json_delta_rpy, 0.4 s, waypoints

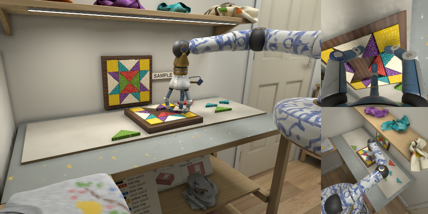R 518 306 59, 0 0 -100, -68 73 0, 53, tips 0 -35 146, 30 17 146, -30 17 146. Base. Camera -238 803 339, 84 -45 -29, -47 -88 2

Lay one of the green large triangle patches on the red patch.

{"arm": {"position": {"x": -63.0, "y": 146.9, "z": 7.4}, "rotation": {"roll": 0.1, "pitch": 0.1, "yaw": -12.0}, "thumb": {"thumb_x": 0.0, "thumb_y": 0.3, "thumb_z": 0.0}, "index": {"index_x": -0.2, "index_y": -0.2, "index_z": -0.1}, "middle": {"middle_x": 0.4, "middle_y": -0.3, "middle_z": -0.1}}, "base": {"forward": 0.0, "left": -0.2, "turn_left": 0.0}}
